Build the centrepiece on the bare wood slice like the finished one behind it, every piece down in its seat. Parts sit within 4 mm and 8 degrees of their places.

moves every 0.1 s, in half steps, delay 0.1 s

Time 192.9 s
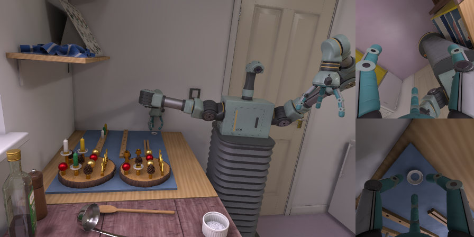C516 R469627631500600501542501409056t500464647i531518647m469518647e463560562 L648539465500600500400500501142t500582647i571459647m429459647e698507507

hold
R502498501
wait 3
R501506503
R502516501498502499500
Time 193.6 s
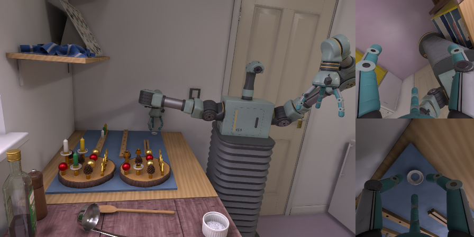C516 R468628631500600501542501409056t500464647i531518647m469518647e463560562 L648539465500600500400500501142t500582647i571459647m429459647e698507507

R502532501
R502544501
R502544501
R502536501
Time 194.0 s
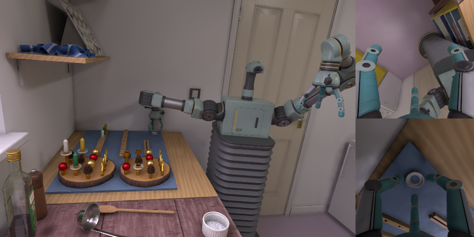C516 R468633631500600500541500409056t500464647i531518647m469518647e462561563 L648539465500600500400500501142t500582647i571459647m429459647e698507507

R502520501
hold
hold
hold
hold
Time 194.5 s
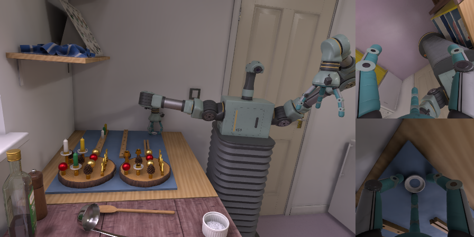C516 R468637630500600500541500409056t500464647i531517647m469518647e462562563 L648539465500600500400500501142t500582647i571459647m429459647e698507507

Rt500505500i496498500m505498500
hold
Rt500505500i495498500
Rt500505500i495498500m505497500
Rt500505500i496498500m505497500
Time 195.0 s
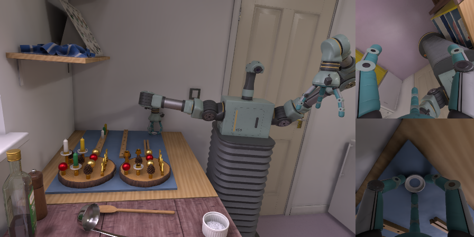C516 R468636630500600500541500409049t500469647i528516647m470517647e462562563 L648539465500600500400500501142t500582647i571459647m429459647e698507507

Rt500500499i499500500
Rt500499500m506497500
Rt500498500i501500500
R503502503501500498500m506497499
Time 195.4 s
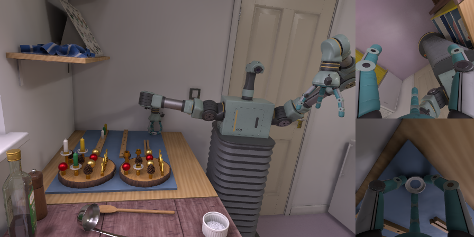C516 R468636630500600500541500409045t500471646i526516647m472516647e462562563 L648539465500600500400500501142t500582647i571459647m429459647e698507507

Rm507496499
hold
hold
Rm507496499
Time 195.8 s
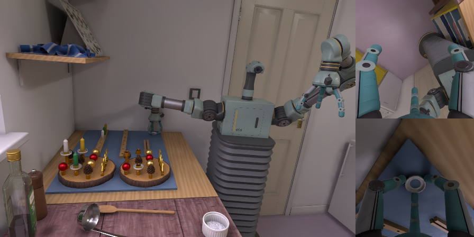C516 R468636630500600499541500409045t500470647i527516647m473515648e462562563 L648539465500600500400500501142t500582647i571459647m429459647e698507507

hold
hold
R506502507m507496499
hold
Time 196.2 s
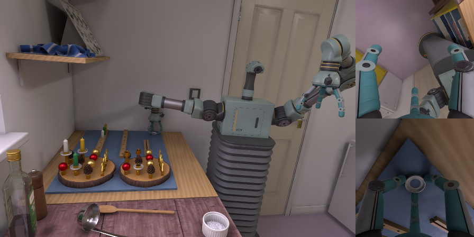C516 R468636630500600499541500409045t500470647i527516647m474515648e462562563 L648539465500600500400500501142t500582647i571459647m429459647e698507507

Rm507496499
Rm507496499
Rm508495499
hold
Rm508495498
Rm509495498
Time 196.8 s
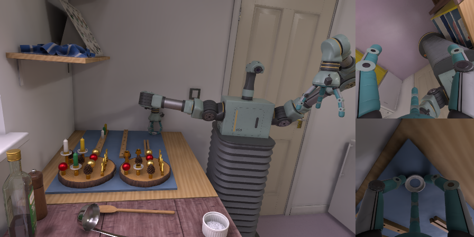C516 R468636630500600499541500409044t500470647i527516647m475514649e462563563 L648539465500600500400500501142t500582647i571459647m429459647e698507507

Rm509495498
Rt500503499i496498499m507496497
Rt500506498i492496497m511494495
R505498504
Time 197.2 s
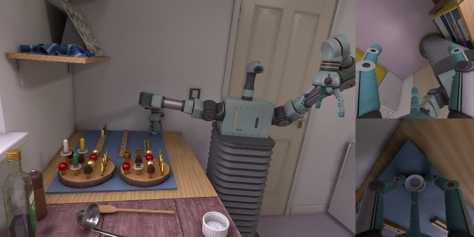C516 R468636630500600499541500409042t500471646i527515647m477513648e462563563 L648539465500600500400500501142t500582647i571459647m429459647e698507507

R503486503i493496498m509495497
R503470503
R502452501
R502434486
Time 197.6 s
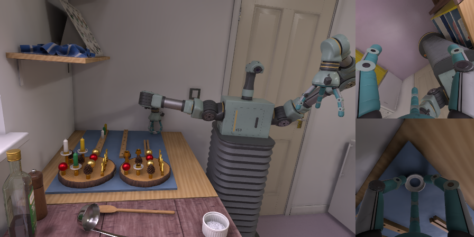C516 R468634631501600500541500409040t500471646i527515647m478512647e462562563 L648539465500600500400500501142t500582647i571459647m429459647e698507507

R501420459
R499412429
R498416405
R498424387
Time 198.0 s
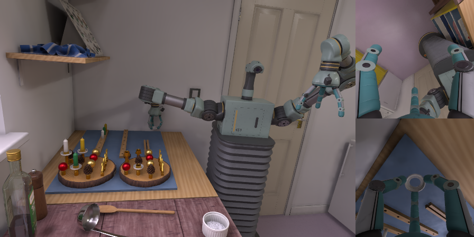C516 R468623624500600500541500409040t500471646i527515647m478512647e464553557 L648539465500600500400500501142t500582647i571459647m429459647e698507507

R498434377
R499442370
R498450368
R498454366
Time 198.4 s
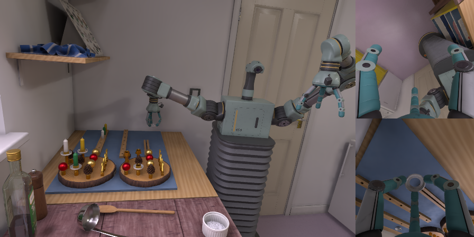C516 R467612604500600500541500409040t500471646i527515647m478512647e471539539 L648539465500600500400500501142t500582647i571459647m429459647e698507507

R498458366
R499460364
R497464363
R497466363
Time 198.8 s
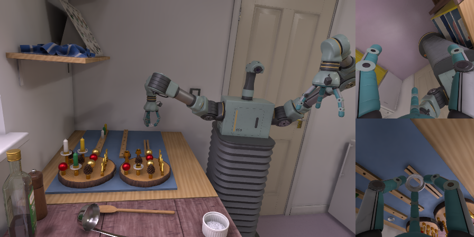C516 R465606582500600501541500409040t500471646i527515647m478512647e482533519 L648539465500600500400500501142t500582647i571459647m429459647e698507507

R497468363
R498470361
R498472361
R498474361
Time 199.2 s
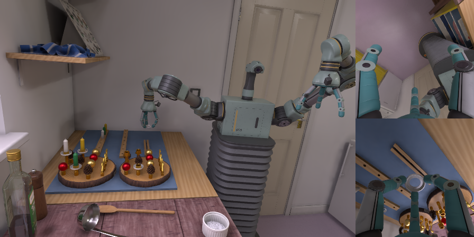C516 R464601560500600501541500409040t500471646i527515647m478512647e495532502 L648539465500600500400500501142t500582647i571459647m429459647e698507507

R498478361
R496480360
R497482359
R497486359
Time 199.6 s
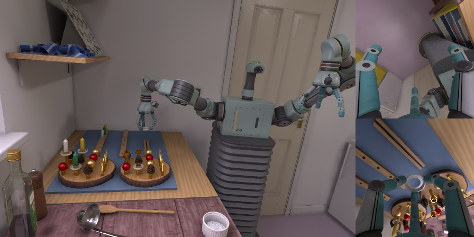C516 R463598538500600501541500409040t500471646i527515647m478512647e509536489 L648539465500600500400500501142t500582647i571459647m429459647e698506507

R497490359
R499498364
R500504373
R500518397
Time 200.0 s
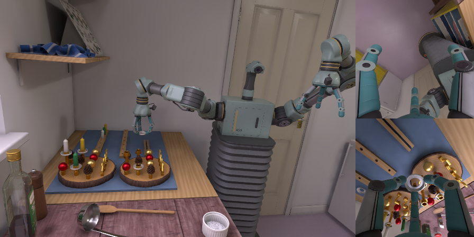C516 R462597516501600501541500409040t500471646i527515647m478512647e520541481 L648539465500600500400500501142t500582647i571459647m429459647e698506507

R499530429
R498540460
R499540482
R500534496i492497498m507496498
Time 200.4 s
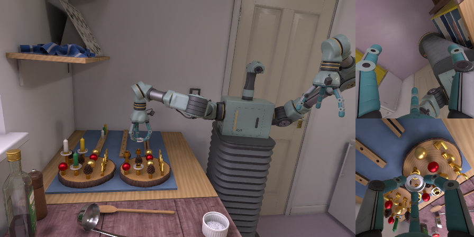C516 R461602504501600500541500409040t500471646i527515647m478512647e525548477 L648539465500600500400500501142t500582647i571459647m429459647e698506507

R502524501
R503516503
R503508503
hold
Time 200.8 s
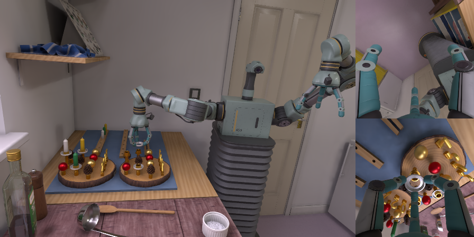C516 R461606503501600500541500409040t500471646i526515647m478512648e524553476 L648539465500600500400500501142t500582647i571459647m429459647e698506507

R501500503
hold
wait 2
R500506500
R500514500
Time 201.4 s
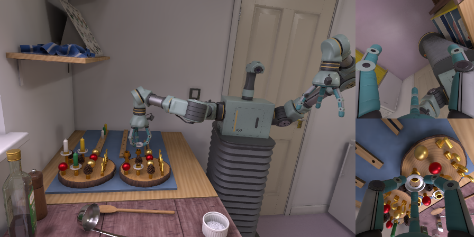C516 R461607503501600500541500409040t500471646i526515647m478512648e524553476 L648539465500600500400500501142t500582647i571459647m429459647e698506507

R498526499499500497500
R498532499
R500532500m509496497
R500526500
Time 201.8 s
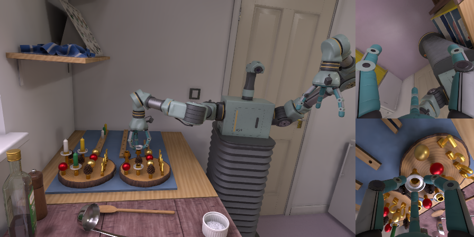C516 R461611503502600500541499409040t500471646i526515647m478512648e524556476 L648539465500600500400500501142t500582647i571459647m429459647e698506507

R501514503
hold
R503500503
hold
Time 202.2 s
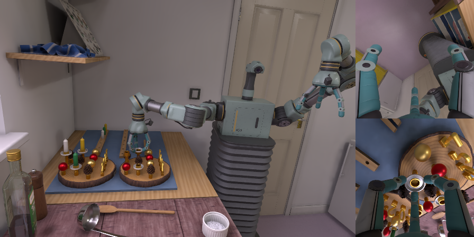C516 R460614503502600500541499409040t500471646i526515647m478512648e523559475 L648539465500600500400500501142t500582647i571459647m429459647e698506507

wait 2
R502504501t500502500i497498499m504498499
R502508501t500499500i499500500m501500500
R501512503t500499500i501501500m499501500
R501510503t500497500i502502500m498501500
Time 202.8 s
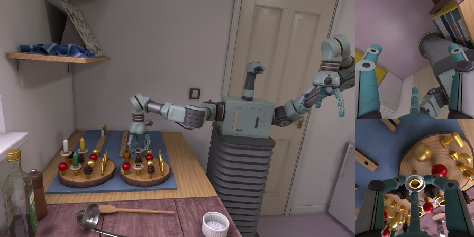C516 R461615503502600500541499409042t500470647i527515647m477513648e523560475 L648539465500600500400500501142t500582647i571459647m429459647e698506507

Rt500496500i503502500m497502500
Rt500492500i506504500m490506499
R501488503t500494500i505503500m490506499
R498474504m493504499
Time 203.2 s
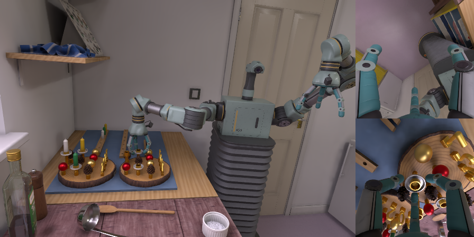C516 R460617503502600500541499409055t500464647i531518647m471516648e523561475 L648539465500600500400500501142t500582647i571459647m429459647e698506507

R486460507499502502500
R470454513498504505500
R439456523494508508500
R409464532491510511500
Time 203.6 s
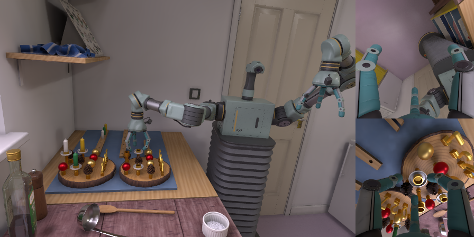C516 R458611504500600499540499408061t500462647i533519647m466519647e522558476 L648539465500600500400500501142t500582647i571459647m429459647e698506507

R386474539489514515500
R374484542488514517500
R370490545488516517500
R370496547486516516500
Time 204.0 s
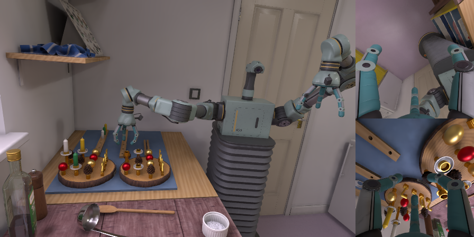C516 R440608509493600494533497406061t500462647i533519647m466519647e509556482 L648539465500600500400500501142t500582647i571459647m429459647e698506507

R370498547486516518500
R370502545486516518500
R370506545486516518500
R370510545486516518500
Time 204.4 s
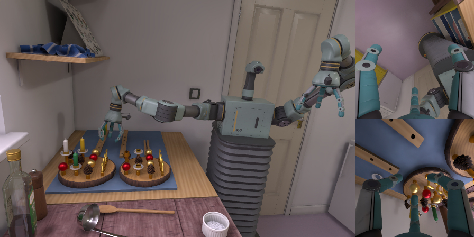C516 R419608516484598488525492404061t500462647i533519647m466519647e493560493 L648539465500600500400500501142t500582647i571459647m429459647e699507507

R370512545484514517500
R370516545484514517500
R370520545484514517500
R373524544485516515500
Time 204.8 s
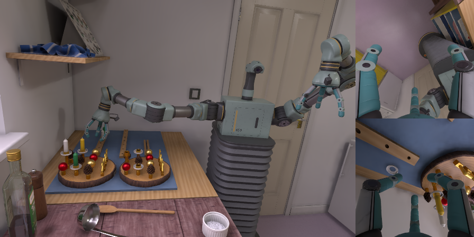C516 R398611524475595482519487403061t500462647i533519647m466519647e479566508 L648539465500600500400500501142t500582647i571459647m429459647e699507507

R381530541485514515500
R392536537485512513500
R420542528486510511500
R449546517
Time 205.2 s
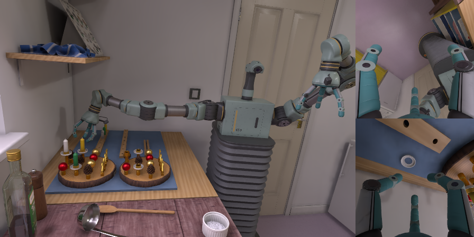C516 R379616530467592478513481403061t500462647i533519647m466519647e468570528 L648539465500600500400500501142t500582647i571459647m429459647e699507507

R475544506
R492538503
R499528502
R502518501
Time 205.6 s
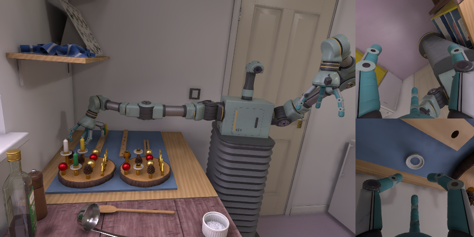C516 R374623532464590476511478403061t500462647i533519647m466519647e465573538 L648539465500600500400500501142t500582647i571459647m429459647e699507507

R504510502
R503504503
hold
hold
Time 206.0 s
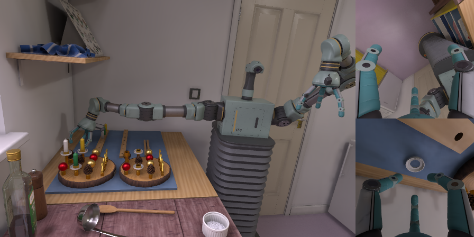C516 R374626532464590476511478403061t500462647i533519647m466519647e465574538 L648539465500600500400500501142t500582647i571459647m429459647e699507507

R504498502
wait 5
R505496502
hold
hold
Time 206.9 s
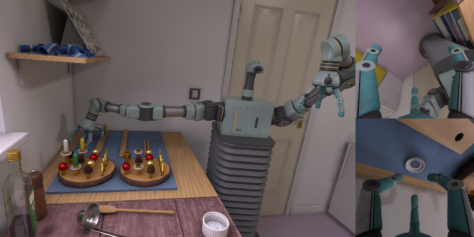C516 R374626532464590476511478403061t500462647i533519647m466519647e465574538 L648539465500600500400500501142t500582647i571459647m429459647e699507507

hold
hold
R504504502
R505514502
R505530502499500502500
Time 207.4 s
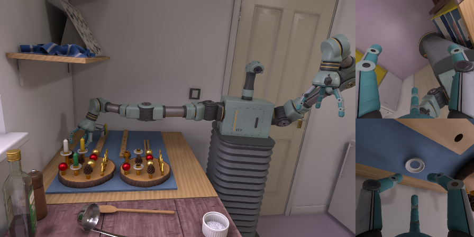C516 R374627532464590476511478403061t500462647i533519647m466519647e465574537 L648539465500600500400500501142t500582647i571459647m429459647e699507507

R505540502
R504540502
R504532502
R504518502
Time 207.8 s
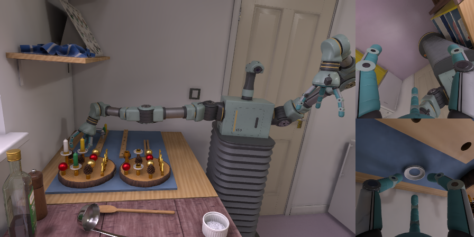C516 R374633531463590475511478403061t500462647i533519647m466519647e465577536 L648539465500600500400500501142t500582647i571459647m429459647e699507507

hold
hold
hold
Rt500499500i501499500
hold
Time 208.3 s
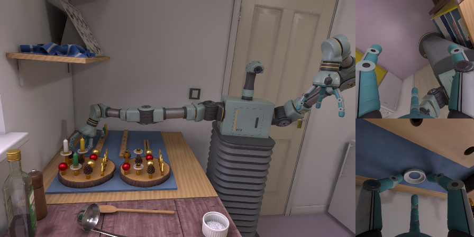C516 R374634532463590475511478403061t500462646i533520647m466519647e465578537 L648539465500600500400500501142t500582647i571459647m429459647e699507507

Rt500503500i497497500m504498500
Rt500504500i496497500m505497500
hold
Rt500504500i496497500m504498500
Rt500504500
